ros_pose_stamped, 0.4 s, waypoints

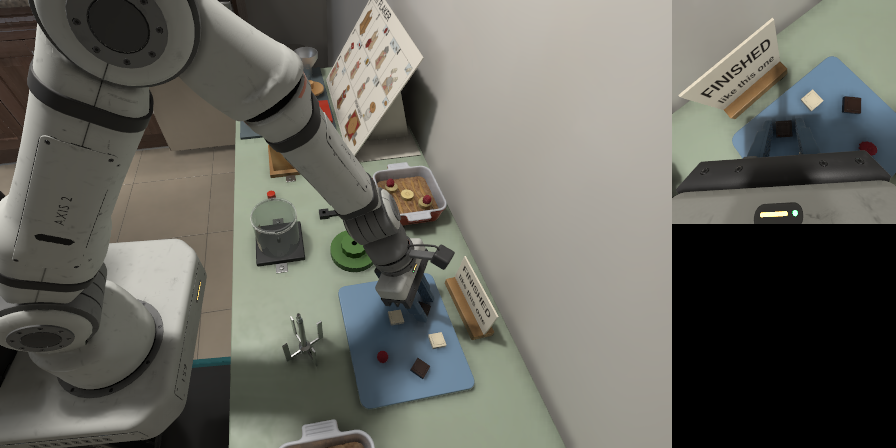R 592 29 30, 44 -25 -86, -50 -86 -1, 33. Camera 416 -259 626, 5 63 -77, 100 -8 -1
pose: {position: {x: 0.5923, y: 0.0285, z: 0.0297}, orientation: {x: 0.931, y: -0.253, z: 0.256, w: 0.064}}
gripper: {position: 0.0325}

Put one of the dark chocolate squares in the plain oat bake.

pose: {position: {x: 0.5922, y: 0.0286, z: 0.0299}, orientation: {x: 0.931, y: -0.254, z: 0.256, w: 0.066}}
gripper: {position: 0.0295}
